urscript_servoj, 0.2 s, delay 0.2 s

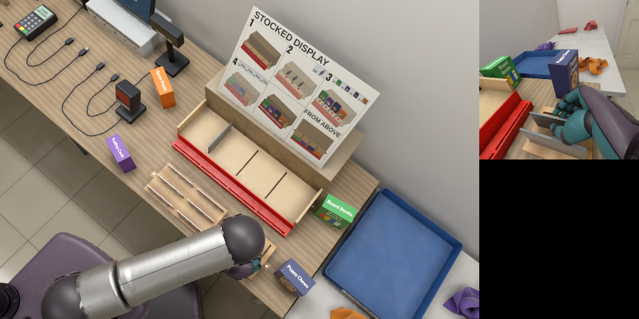R joints 31 83 5 116 18 -75 60, 429 -215 66, 71 -2 -71, -2 -100 0, 14, tips 15 32 124, 21 61 126, 4 61 125, -12 62 122, -28 63 109. Torso joints 923. Base. Camera 229 -215 1322, 31 17 -94, 61 -79 7
servoj([0.5476, 1.4467, 0.0878, 2.0273, 0.3096, -1.3150, 1.0497])
rq_move(218)
set_thumb([0.015, 0.032, 0.124])
set_index([0.021, 0.061, 0.126])
set_middle([0.004, 0.061, 0.125])
set_ring([-0.012, 0.062, 0.122])
set_little([-0.028, 0.063, 0.109])
set_torso([0.923])
set_base([0.000, 0.000, 0.0000])

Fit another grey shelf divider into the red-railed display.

servoj([0.5446, 1.4500, 0.0909, 2.0306, 0.3137, -1.3219, 1.0497])
rq_move(254)
set_thumb([0.015, 0.041, 0.124])
set_index([0.021, 0.050, 0.125])
set_middle([0.004, 0.052, 0.125])
set_ring([-0.012, 0.051, 0.122])
set_little([-0.028, 0.056, 0.109])
set_base([0.000, 0.000, 0.0002])
